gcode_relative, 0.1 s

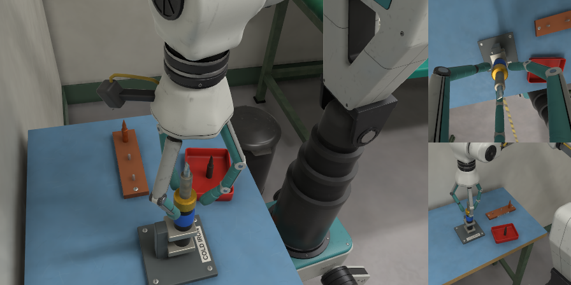R 428 167 146, 0 0 -100, -75 -66 0, 37, tips 0 -25 200, 22 12 199, -22 13 200. Camera 543 452 565, -32 -63 -71, -93 36 10

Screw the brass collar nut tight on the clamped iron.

G91 G1 X0.0 Y0.0 Z0.0 A0.0 B0.0 C12.2 S37.3
